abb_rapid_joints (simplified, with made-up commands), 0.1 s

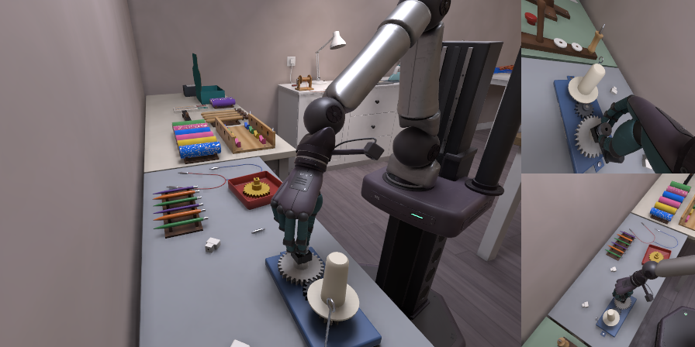R joints 7 15 8 108 29 25 -46, 544 56 84, 0 0 -100, 92 39 0, 18, tips 15 30 124, 24 63 125, 7 63 126, -10 43 56, -22 42 51. Torso joints 531. Camera 859 360 435, -53 -73 -43, -81 59 -1
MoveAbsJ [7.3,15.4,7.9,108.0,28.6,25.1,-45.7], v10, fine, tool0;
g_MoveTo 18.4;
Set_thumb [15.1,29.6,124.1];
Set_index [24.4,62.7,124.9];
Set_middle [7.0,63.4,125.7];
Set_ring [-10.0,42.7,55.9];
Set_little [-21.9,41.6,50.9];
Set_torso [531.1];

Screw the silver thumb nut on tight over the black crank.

MoveAbsJ [-14.3,13.7,-10.7,110.3,7.4,19.4,-6.2], v1000, fine, tool0;
g_MoveTo 3.4;
Set_thumb [16.8,46.5,118.6];
Set_index [23.1,56.7,123.0];
Set_middle [6.1,53.2,121.5];
Set_ring [-10.2,43.5,55.6];
Set_little [-21.5,41.5,51.1];
